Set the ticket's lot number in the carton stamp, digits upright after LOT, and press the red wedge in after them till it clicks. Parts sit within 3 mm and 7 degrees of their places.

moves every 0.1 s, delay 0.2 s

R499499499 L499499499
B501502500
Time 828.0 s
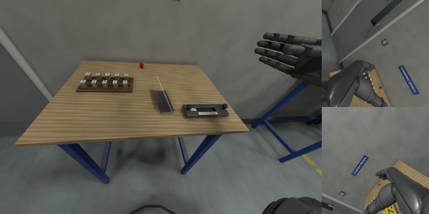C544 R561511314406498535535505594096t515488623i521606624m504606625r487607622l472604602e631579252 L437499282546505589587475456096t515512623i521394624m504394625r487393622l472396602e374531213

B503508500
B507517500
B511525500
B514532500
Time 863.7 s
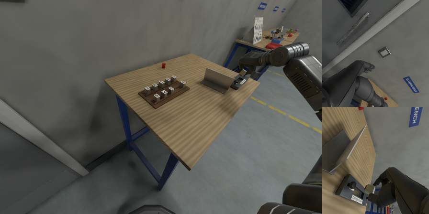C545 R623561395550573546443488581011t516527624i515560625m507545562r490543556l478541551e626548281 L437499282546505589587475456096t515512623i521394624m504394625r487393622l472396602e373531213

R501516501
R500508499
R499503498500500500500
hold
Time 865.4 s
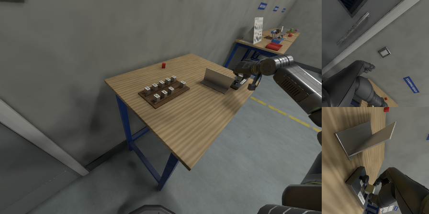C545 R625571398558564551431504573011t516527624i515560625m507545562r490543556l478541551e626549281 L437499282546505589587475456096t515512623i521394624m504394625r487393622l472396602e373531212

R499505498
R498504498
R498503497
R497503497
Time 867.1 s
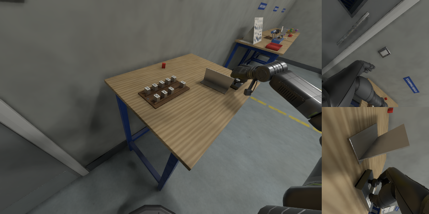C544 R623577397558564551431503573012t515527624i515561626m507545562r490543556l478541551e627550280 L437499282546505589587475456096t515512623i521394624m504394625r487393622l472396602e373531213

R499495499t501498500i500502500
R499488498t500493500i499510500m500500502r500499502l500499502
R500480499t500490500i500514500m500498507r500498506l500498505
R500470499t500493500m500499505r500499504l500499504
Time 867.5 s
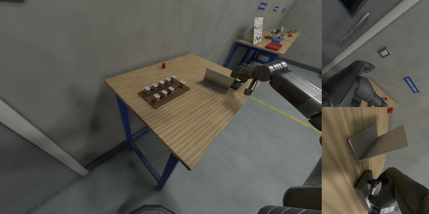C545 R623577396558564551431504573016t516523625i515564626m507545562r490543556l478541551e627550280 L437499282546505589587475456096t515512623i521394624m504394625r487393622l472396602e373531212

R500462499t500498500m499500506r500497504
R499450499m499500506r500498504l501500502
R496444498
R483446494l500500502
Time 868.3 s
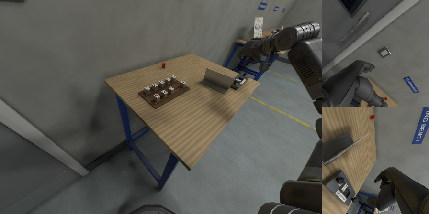C545 R615545394557564551431503573029t515517625i515577626m506544574r490539565l478540558e623546286 L437499282546505589587475456096t515512623i521394624m504394625r487393622l472396602e373531212

R431499478e493494510
R431499478e489492515
R431499477l501499501e486490519
R430499477500500500500e480488522
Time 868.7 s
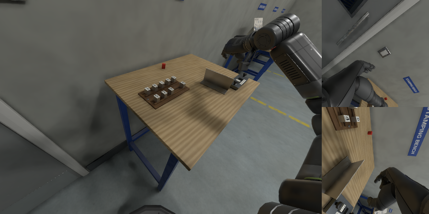C544 R588545386557563552431503573029t515517625i515577626m506544574r490540566l478540559e621545288 L437499282546505589587475456096t515512623i521394624m504394625r487393622l472396602e373531213

R432498478e476487525
R432499478501500501500e470487527
R432499478e465485528
R431499477
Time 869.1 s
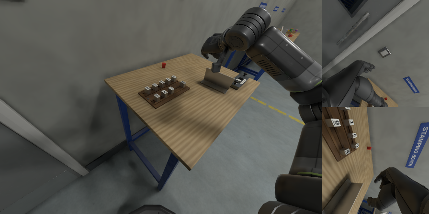C545 R561544377557563552431502573029t515517625i515577626m506544574r490540566l479539560e614540296 L437499282546505589587475456096t515512623i521394624m504394625r487393622l472396602e374530213

R431498477500500500500
R431499477
R432499478e445483524
R432499478501500500500e442481519
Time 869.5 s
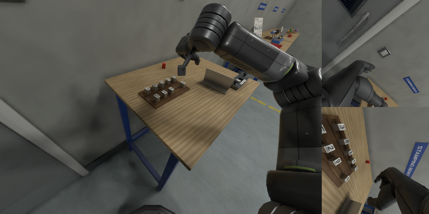C544 R534544369557563553431501573029t515517625i515577626m506544574r490540566l479539560e598534308 L437499282546505589587475456096t515512623i521394624m504394625r487393622l472396602e374531213

R433499478
R435504478
R441514480
R459530486501500501500
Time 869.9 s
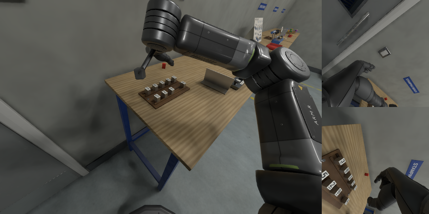C544 R506545360557562553431501573029t515517625i515577626m506544574r490540566l479539560e575527316 L437499282546505589587475456096t515512623i521394624m504394625r487393622l472396602e374531213

R479544493e482519507
R495546498e496521506
R501539499e499517504
R502527499
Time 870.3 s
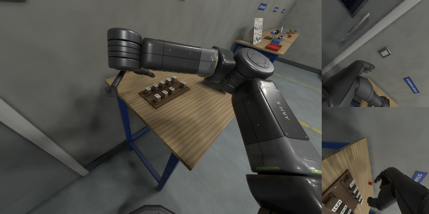C545 R492558356557562554432500573029t515517625i515577626m506544574r490540566l479539560e559530319 L437499282546505589586475456096t515512623i521394624m504394625r487393622l472396602e374531213

R501518499
R501510499
R501505500
R501501500
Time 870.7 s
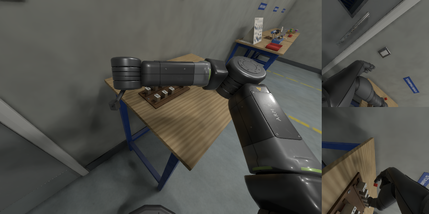C545 R492568355557562554432500573029t515517625i515577626m506544574r490540566l479539560e559536321 L438499282546505589586475456096t515512623i521394624m504394625r487393622l472396602e374530213

hold
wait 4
R503499500
hold
hold
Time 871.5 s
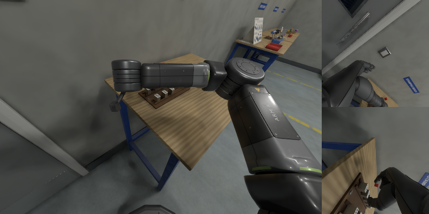C545 R492569355557562554431500573029t515517625i515577626m506544574r490540566l479539560e559537321 L437499282546505589586475456096t515512623i521394624m504394625r487393622l472396602e374531213

R501499499
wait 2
R501506499t500505500i500493500
R500513499500501500500
R500516500t500505500i500493500
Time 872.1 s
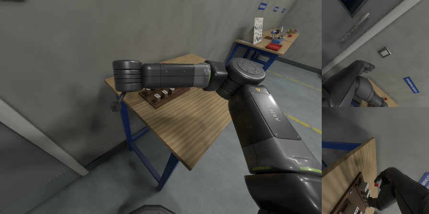C545 R492570356557562554432500573029t515517625i515577626m506544574r490540566l479539560e560537321 L437499282546505589586475456096t515512623i521394624m504394625r487393622l472396602e374531213

R500512500t500505500i500493500
R501507499i500493500
R501503499t500504500i500493500
Rt499505500i500492500
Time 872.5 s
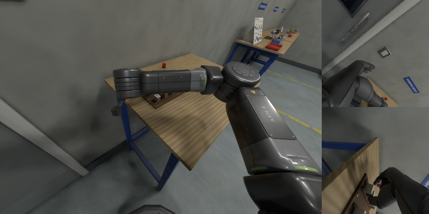C545 R492575356558562553432500573018t516523625i516568626m506544574r490540566l479539560e559540321 L437499282546505589586475456096t515512623i521394624m504394625r487393622l472396602e374531212

Rt499505500i500492500
Rt500505500i500497499
Rt501507498i502490497m500500499r500500499l500500499
Rt502515496i503483494m500500497r500500497l500500498
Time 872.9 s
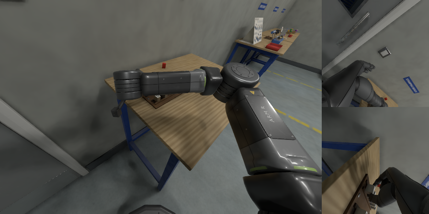C545 R492576356557562553432500573012t515526625i515562627m506544574r490540566l479539560e559540321 L438499282546505589586475456096t515512623i521394624m504394625r487393622l472396602e374531213

R502498499t502521493i504477491l501500497
R502489499m500500497r500500497
R501478499t502521493i504477491m500500497r500500497l501500497
R501465499m500500497r500500497e501482497
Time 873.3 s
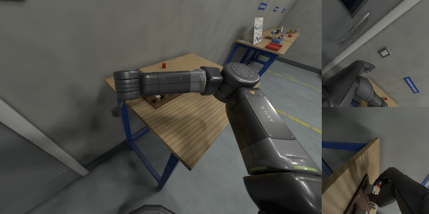C545 R492576355557562553432500573010t516528624i516561626m506544572r490540564l479539557e559540321 L438499282546505589586475456096t515512623i521394624m504394625r487393622l472396602e374530212

R503458499i501477491m500500497r500500497l500500498e502479496
R512455503t504520494i497477490m500500497r500500497l500500498e512479495
R526459508e524484494
R545474515t506521494i502477491m500500497r500501497l500501498e544492492
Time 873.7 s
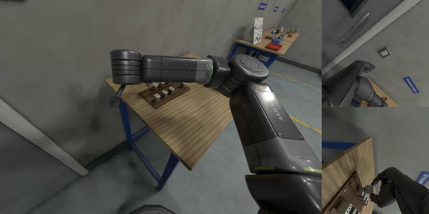C545 R493562356557562553432500573009t513529624i519561626m506544568r490540560l479539555e559534320 L438499282546505589586475456096t515512623i521394624m504394625r487393622l472396602e374530213

R561489519
R569498522t506521494m500500497
R570499522m500501498r499501499l500501499
R569499522
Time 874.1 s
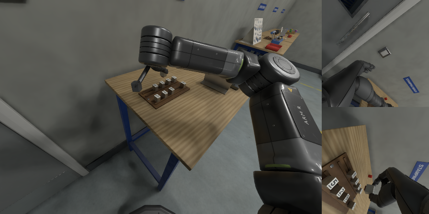C544 R511554362557562553432500573010t515528624i518561626m506544565r491541557l479540552e574531317 L437500282546505589586475456096t515512623i521394624m504394625r487393622l472396602e374531213

R568499521e556512472
R568499521t502522493r500501499l500501499
R568499521
R569499521
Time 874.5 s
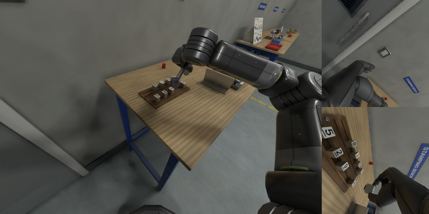C545 R538554371557562553432500573011t518527625i518560626m506545563r490541557l478541552e598537308 L437499282546505589586475456096t515512623i521394624m504394625r487393622l472396602e374531212

R569499522
R569498522
R567498521
R567498521
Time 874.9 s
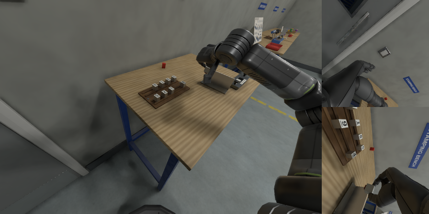C545 R566554380557562553432500573011t518527625i518560626m506545563r490542556l478542551e614543296 L437499282546505589586475456096t515512623i521394624m504394625r487393622l472396602e374531213

R567498521
R567498521
R567499520
R568498521
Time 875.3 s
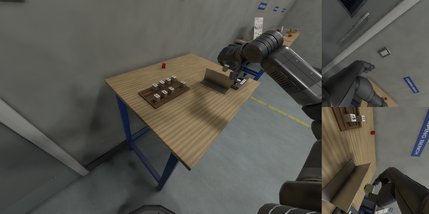C545 R593554389557563553432500573011t518527625i518560626m506545563r490542556l478542551e622547286 L437499282546505589587475456096t515512623i521394624m504394625r487393622l472396602e374531213

R565500520e502498499
R557508518e500498501
R545517514e500500501
R526527507
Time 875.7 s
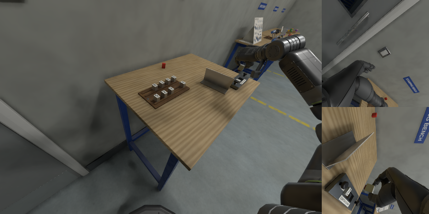C544 R619555398557563553432500573011t518527625i518560626m506545563r490542556l478542551e624548284 L437499282546505589587475456096t515512623i521394624m504394625r487393622l472396602e373531213

R510531502
R501527499
R499518498
R499509498
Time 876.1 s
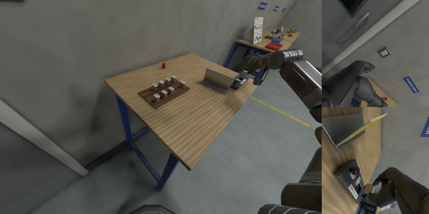C545 R629566400557563553432500573011t518527625i518560626m506545563r490542556l478542551e624548283 L437499282546505589587475456096t515512623i521394624m504394625r487393622l472396602e373531212

R499504499
hold
hold
hold
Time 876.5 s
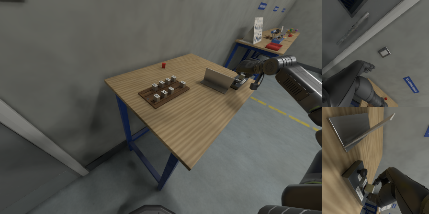C545 R629570401557562553432500573011t518527625i518560626m506545563r490542556l478542551e625549282 L437499282546505589587475456096t515512623i521394624m504394625r487393622l472396602e373531212

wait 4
R498498498
hold
hold
hold
R499498499
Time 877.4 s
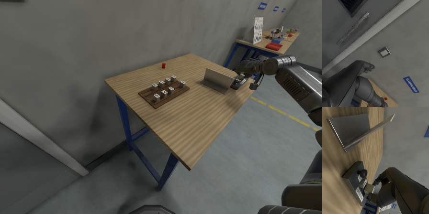C545 R629570400557562553432500573011t518527625i518560626m506545563r490542556l478542551e625549282 L437499282546505589587475456096t515512623i521394624m504394625r487393622l472396602e373531212

R498498499500499500500
R497499500
R498501500500499499500
R498503499
R499505498
R499505498
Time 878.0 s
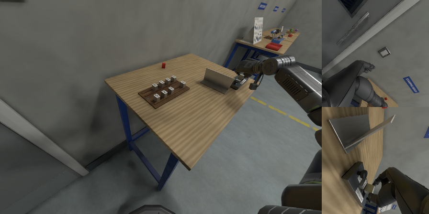C545 R628570401557562554431500573011t518527625i518560626m506545563r490542556l478542551e625549282 L437499282546505589587475456096t515512623i521394624m504394625r487393622l472396602e373531212

R500504499
R499503499
R499503498
R498503497
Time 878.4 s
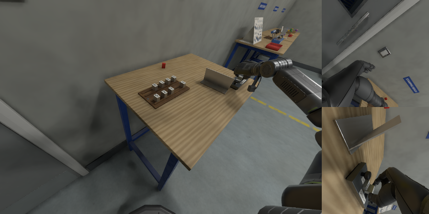C545 R628573401557562554431501572011t518527625i518560626m506545563r490542556l478542551e625550282 L437499282546505589587475456096t515512623i521394624m504394625r487393622l472396602e373531212

R497503496
R497502496
R497501497
R498501498
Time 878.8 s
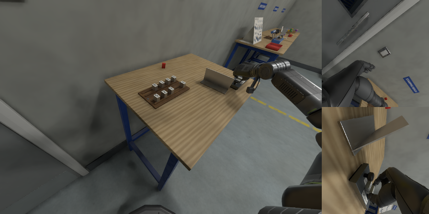C545 R627575400557562554431501573011t517527625i518560626m506545563r490542556l478542551e625550281 L437499282546505589587475456096t515512623i521394624m504394625r487393622l472396602e373531213

R498501498
hold
hold
hold
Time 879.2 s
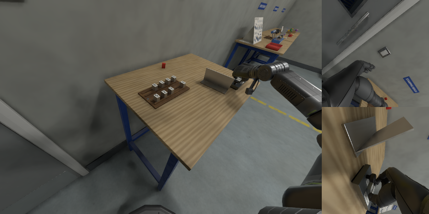C545 R627576400557562554431501573011t517527625i518560626m506545563r490542556l478542551e626550281 L437499282546505589587475456096t515512623i521394624m504394625r487393622l472396602e373531212

R498499498t501511497i500489496
Rt501500500i500499500
Rt500499500i500501500
R498497498t501499500i501501500
Rt500499500i500502500
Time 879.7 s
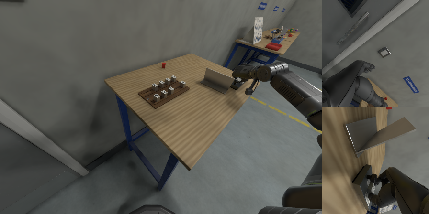C545 R627577399557562554431501573013t517526625i517562626m506545563r490542556l478542551e626550281 L437499282546505589587475456096t515512623i521394624m504394625r487393622l472396602e373531212

R499495499t500498500i500502500
R500489499t499492499i499510499m500499504r500500503l500499503
R500481499t499488499i499514499m500498507r500499503
R500472499t499492500m500498508r500498507l501498506
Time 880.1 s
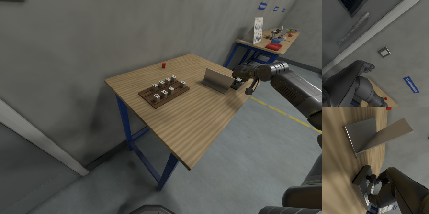C545 R627576399557562554431501573016t517524625i517564627m506545563r490542556l478542551e626550281 L437499282546505589587475456096t515512623i521394624m504394625r487393622l472396602e373531212

R499464499t499497500i499506500m500500506
R499454498t499502500m500501504l500500503
R497448498i499500500m500501503r500500502l500500502
R487447497r500500502l500500502
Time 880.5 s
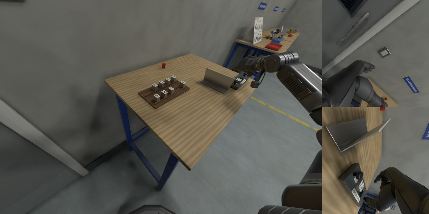C545 R627565399557562554431501573030t515515624i516577626m506543572r490540563l479539557e625549282 L437499282546505589587475456096t515512623i521394624m504394625r487393622l472396602e373531212

R473453495r500500502e492487512
R454469493r500500502e493489510
R439486492e494493508
R433498491e492497511
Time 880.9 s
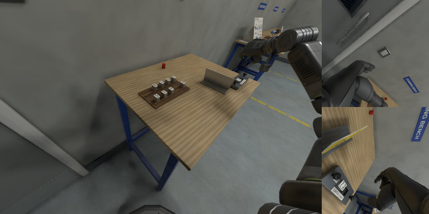C544 R619546399557562554431500572029t515517624i515577626m506544574r490540565l478539559e622546287 L437500282546505589587475456096t515512623i521394624m504394625r487393622l472396602e373531213

R431499491e490495514
R431499490e486493516
R431498489e482491519
R431498490e479489522
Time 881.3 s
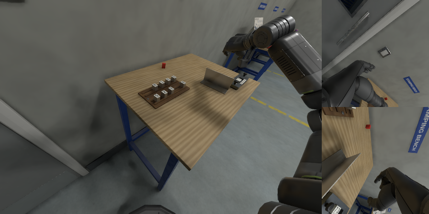C545 R593544395557562554431501573029t515517624i515577626m506544574r490540566l478540559e619543290 L437499282546505589587475456096t515512623i521394624m504394625r487393622l472396602e374531212

R431498490501500500500
R431499491
R431499490
R432498490
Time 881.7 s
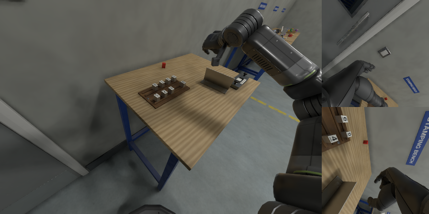C545 R566544392558561554431500573029t515517624i515577626m506544574r490540566l478540559e611539299 L437499282546505589587475456096t515512623i521394624m504394625r487393622l472396602e374531213

R433500490e458488525
R436507491e458490522
R443517492e460494519
R462532494
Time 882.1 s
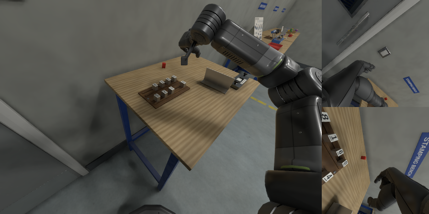C545 R539545388557561554431500573029t515517624i515577626m506544574r490540566l478540559e596535309 L438499282546505589587475456096t515512623i521394624m504394625r487393622l472396602e374530213

R482543497501500500500
R496544499
R500538499500500500500
R501527499
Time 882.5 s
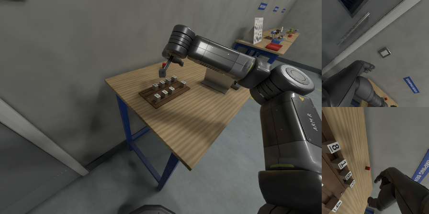C545 R525558387558561554432500573029t515517624i515577626m506544574r490540566l478540559e586536314 L438499282546505589586475456096t515512623i521394624m504394625r487393622l472396602e374531212

R500518498
R500509499
R500504499
hold
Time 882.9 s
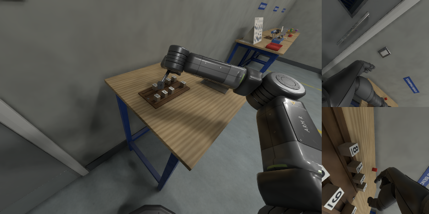C545 R525569386558561554432500573029t515517624i515577626m506544574r490540566l478540559e587542315 L438499282546505589587475456096t515512623i521394624m504394625r487393622l472396602e374530212

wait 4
R502499499
hold
hold
hold
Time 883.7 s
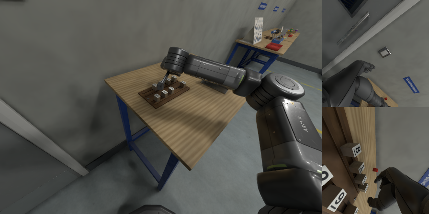C545 R525569387558561554432500573029t515517624i515577626m506544574r490540566l478540559e587542315 L438499282546505589586475456096t515512623i521394624m504394625r487393622l472396602e374531212

R500506499t500502500i500497500
R500513499t500505500i500495500
R501516500i500494500e501504500
R501512500t500504500i500494500
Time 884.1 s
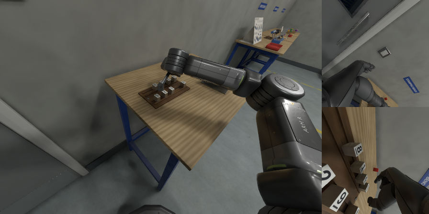C545 R525571387558561554432500573027t515518624i515576626m506544574r490540566l478540559e587543315 L437499282546505589586475456096t515512623i521394624m504394625r487393622l472396602e374531213

R501507499t500504500i500494500
Ri500494500
R500501499t500504500i500494500
Rt500504500i500494500
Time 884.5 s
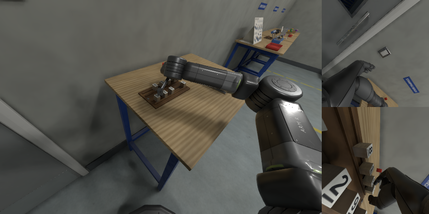C545 R526576387558561554432500573018t515523624i515569626m506544574r490540566l478540559e588544315 L437499282546505589586475456096t515512623i521394624m504394625r487393622l472396602e374531212

Rt500504500i500494500
Rt500504500i500493500
Rt500501500i500496499
R501497499t501508498i502490496m500500499r500500499
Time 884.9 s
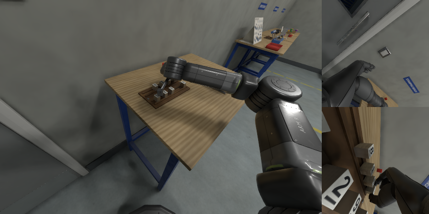C545 R525576387558561554432500573012t515526624i515563626m506544574r490540566l478540559e588545315 L437499282546505589586475456096t515512623i521394624m504394625r487393622l472396602e374531212

R501489499t501516495i503483493m500500497r500500497l500500497
R501479499t502521493i504480492l501500497
R501467499t501520494i503481493m500500497r500500497
R501460499t501520494i503480493m500500497r500500497l501501498
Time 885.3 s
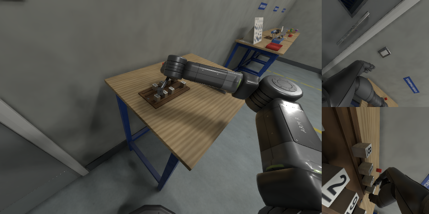C545 R526574387558561554432500573011t516527624i516561625m506544572r490540564l478540558e588544315 L437499282546505589586475456096t515512623i521394624m504394625r487393622l472396602e374531212

R508455500m500500497l501501498
R519456502m500500497r500500497l500500498e509483493
R539470505m500500497r500500497l500500498e525491486
R557487508e536502481
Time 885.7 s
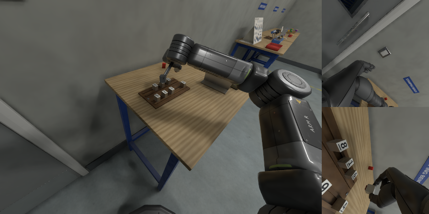C545 R528559387558561554432500573010t515528624i516561626m506544569r490540561l479540555e588539314 L437499282546505589586475456096t515512623i521394624m504394625r487393622l472396602e374531212

R568498510t502520494m500500497r500501497l500501498e543511476
R569500510e542511473
R568499510m500500497l500501498e537511473
R567499509e532510474
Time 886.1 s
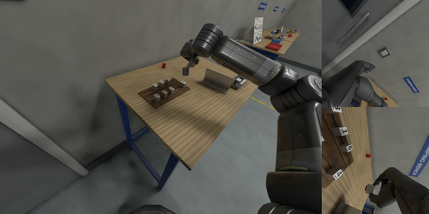C545 R550554390558561554432500573010t515528624i516561626m506544566r490540558l479541552e600539307 L437499282546505589586475456096t515512623i521394624m504394625r487393622l472396602e374531212

R567499509m500501498r499501499e528509474
R568498510
R568497510501501500500
R568499510t503520494r500502499
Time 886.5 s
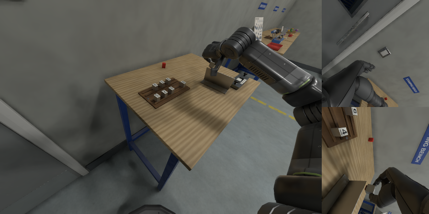C545 R577554395558561554432500573010t515528624i516561626m506545563r490541556l478542551e614543296 L437499282546505589586475456096t515512623i521394624m504394625r487393622l472396602e374531213

R567499510
R566498509
R566498508
R564500508
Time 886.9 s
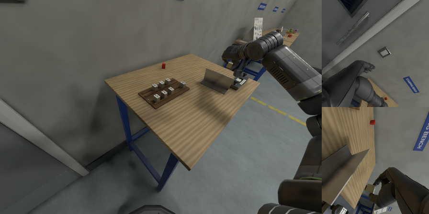C544 R604555399558561554432500573011t515527624i516561626m506545563r490543556l478542551e620546289 L437500282546505589587475456096t515512623i521394624m504394625r487393622l472396602e373531212

R555509507
R542519506
R524527503
R509530500
